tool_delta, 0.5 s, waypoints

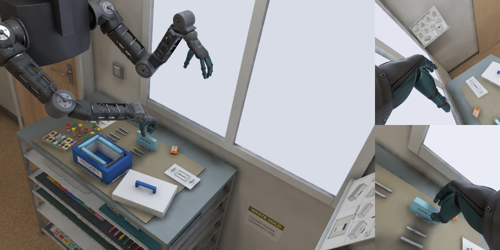R -91 1158 1429, 0 100 0, 59 0 80, 28, tips 15 25 124, 24 69 125, 6 69 125, -10 40 66. L 115 745 1380, 0 100 0, -77 0 63, 96, tips 15 12 123, 21 -106 124, 4 -106 125, -13 -107 122. Base. Camera 1270, 6 60 79, 99 -11 0

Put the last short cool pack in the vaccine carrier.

R501502523500500500484t500508500i500492500m500490500r500500499 L500500500 B500500500
